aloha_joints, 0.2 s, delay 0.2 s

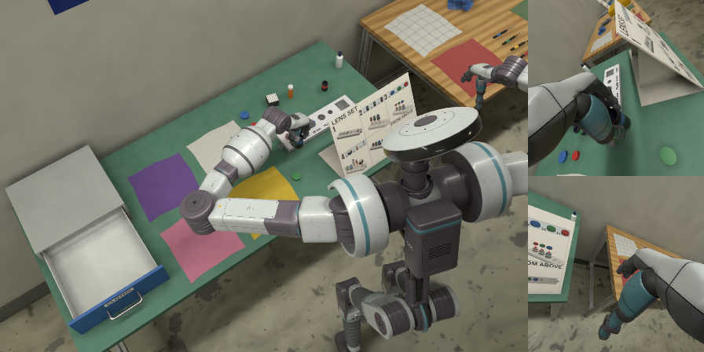R joints 70 107 -50 131 71 -53 47, 518 -502 282, 0 0 -100, 99 -15 0, 119, tips 21 -14 152, 30 130 154, 6 130 155. L joints 82 63 -67 121 75 -55 0, 614 174 142, 0 0 -100, -58 82 0, 34, tips 22 -30 153, 31 -84 155, 6 -84 155. Torso joints 472. Base. Camera -505 574 1742, 52 -11 -85, -28 -96 -5
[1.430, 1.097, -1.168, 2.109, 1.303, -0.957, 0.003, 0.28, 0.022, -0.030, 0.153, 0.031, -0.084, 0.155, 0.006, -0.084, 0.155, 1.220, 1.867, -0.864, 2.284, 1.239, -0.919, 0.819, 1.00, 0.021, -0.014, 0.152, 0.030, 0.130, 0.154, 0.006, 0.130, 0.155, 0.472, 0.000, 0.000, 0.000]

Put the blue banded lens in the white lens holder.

[1.429, 1.102, -1.167, 2.116, 1.303, -0.956, 0.005, 0.16, 0.025, -0.049, 0.149, 0.029, -0.072, 0.152, 0.006, -0.077, 0.152, 1.222, 1.873, -0.866, 2.290, 1.238, -0.916, 0.823, 1.00, 0.021, -0.014, 0.152, 0.030, 0.130, 0.154, 0.006, 0.130, 0.155, 0.472, 0.089, -0.026, -0.001]
